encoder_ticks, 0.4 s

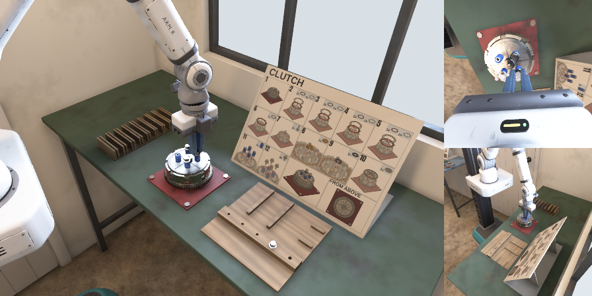R joints 4 39 114 1 27 80, 542 -28 110, -1 0 -100, 99 11 -1, 11. Torso joints 591. Camera 188 -643 672, 45 64 -62, 82 -57 1
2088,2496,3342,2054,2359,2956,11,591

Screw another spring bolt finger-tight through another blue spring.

2090,2495,3340,2049,2360,3567,0,591
